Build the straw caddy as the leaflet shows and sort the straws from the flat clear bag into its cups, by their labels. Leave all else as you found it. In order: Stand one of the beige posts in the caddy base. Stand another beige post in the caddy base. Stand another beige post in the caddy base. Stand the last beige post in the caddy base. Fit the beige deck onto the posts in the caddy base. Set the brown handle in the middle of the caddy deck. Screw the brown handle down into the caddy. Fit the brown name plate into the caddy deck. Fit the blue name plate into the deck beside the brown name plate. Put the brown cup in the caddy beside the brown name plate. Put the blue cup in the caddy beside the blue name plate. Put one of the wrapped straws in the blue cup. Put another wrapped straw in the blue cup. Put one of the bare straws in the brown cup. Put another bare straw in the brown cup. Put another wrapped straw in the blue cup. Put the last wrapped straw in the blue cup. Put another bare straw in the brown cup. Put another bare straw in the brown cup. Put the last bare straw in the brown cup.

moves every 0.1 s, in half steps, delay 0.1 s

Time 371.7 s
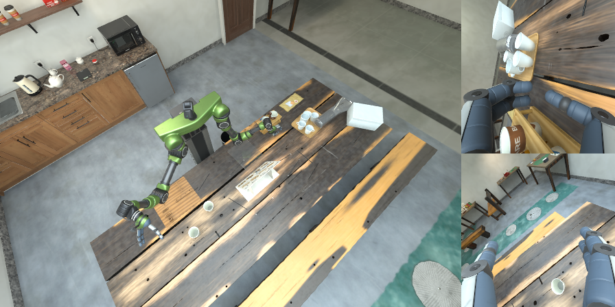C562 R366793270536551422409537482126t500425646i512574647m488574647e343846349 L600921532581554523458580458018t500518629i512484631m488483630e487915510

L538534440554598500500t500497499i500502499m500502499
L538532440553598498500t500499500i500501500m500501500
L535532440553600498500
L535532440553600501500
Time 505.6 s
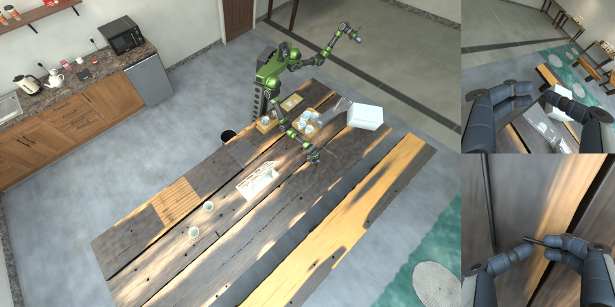C562 R677961462500600500410500543014t500484629i512516630m488515630e612911541 L798812710581551471490463408014t500516629i512485631m488485631e717865726

hold
hold
R497508502
Rt500503500i500496500m500496500
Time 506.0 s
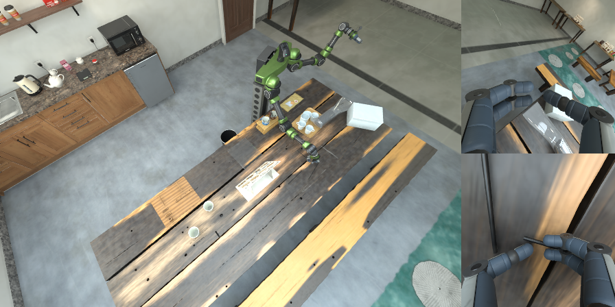C562 R677961462500600500410500543014t500485629i512516630m488515630e612911541 L798812710581551471490463408014t500516629i512485631m488485631e718865726

Rt500504500i500495500m500495500
Ri500495500
R496508501t500504501i500495500m500496500
Rt500504501i500495500m500496501
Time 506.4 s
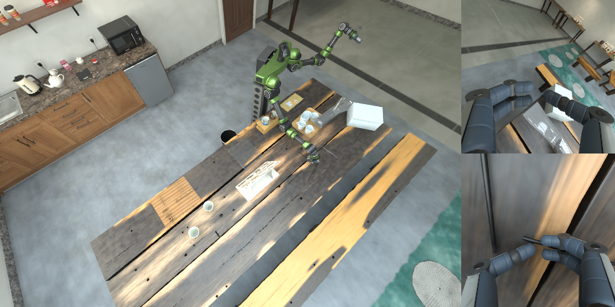C562 R677961462500600500410500543006t500488628i512512631m488511630e612911541 L798812710581551471490463408014t500516629i512485631m488485631e718865726

R496508501502498499500t500504501i500495500m500496501
Rt500504501i500495500m500496501
Rt500501500i500498499m500499500
Rt500503498i500496498m500498498
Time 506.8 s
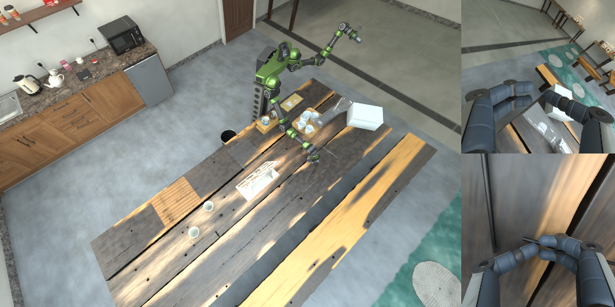C562 R677961462500600500409500542000t500492629i512509631m488507631e612911540 L798812710581551471490463408014t500516629i512485631m488485631e718865726

Rt500506496i500493496m500496497
Rt500507496
Rm500497499
R497506502
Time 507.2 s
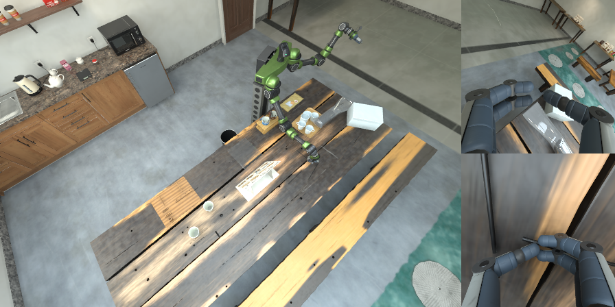C562 R677962462500600500409500542000t500494628i512509631m488504628e612911540 L798812710581551471490463408014t500516629i512485631m488485631e718865726

R497500502
R497492502
R497476502
R497456500
R497436500
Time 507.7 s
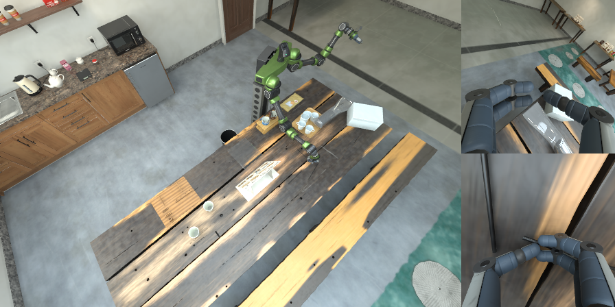C562 R677961462500600500409500542000t500494628i512509631m488503629e612911541 L799812710581551471490463408014t500516629i512485631m488485631e718865726

R497428500
R497432500t500501499i500496498m500500501
R497446500t500501500
R497466500
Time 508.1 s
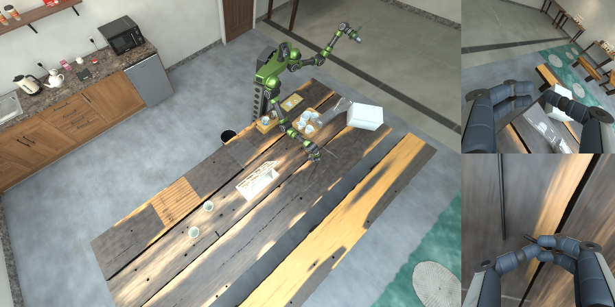C562 R677950462501600500409500542000t500495628i512508631m488504629e612910540 L798812710581551471490463408014t500516629i512485631m488485631e717865726

hold
hold
hold
hold
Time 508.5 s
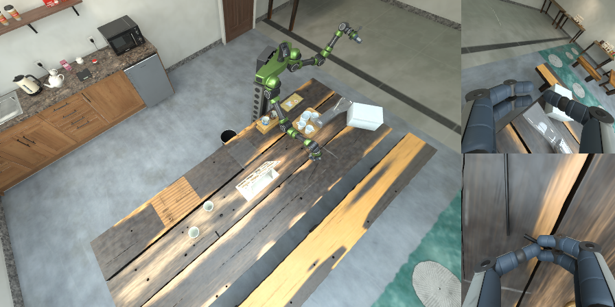C562 R677946462500600500409500542000t500495628i512507631m488504630e613909539 L799812710581551471490463408014t500516629i512485631m488485631e718865726

R502478496499500498500
R507452490496498498500
R516410481492494493500
R521376475489492491500
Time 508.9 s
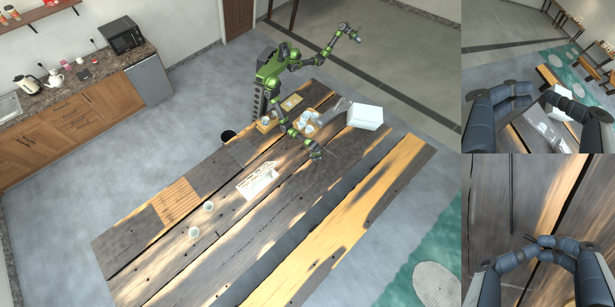C562 R678942461501600499409501542000t500495628i512507631m488504630e613908538 L798812710581551471490463408014t500516629i512485631m488485631e717865726

R526350471485490489500
R525340469483490487500
R526336471482490486500
R524334472482490486500
